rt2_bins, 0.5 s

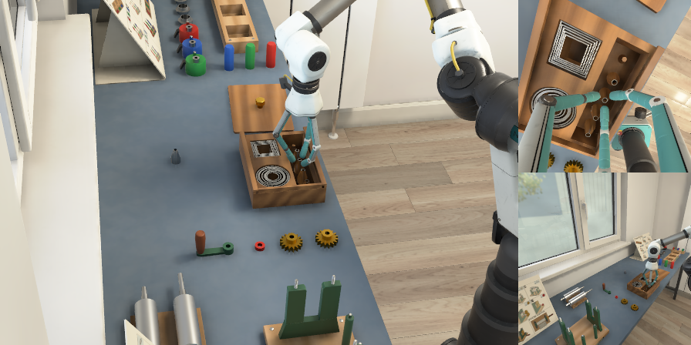R 207 -520 51, 0 0 -100, -87 49 0, 19, tips 0 -16 199, 14 8 199, -14 8 200. Base. Camera 1166 669 1287, -44 -62 -64, -83 56 3

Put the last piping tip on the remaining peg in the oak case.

0 183 79 146 128 128 123 216 128 125 128 131 130 128 126 129 128 128 128 128
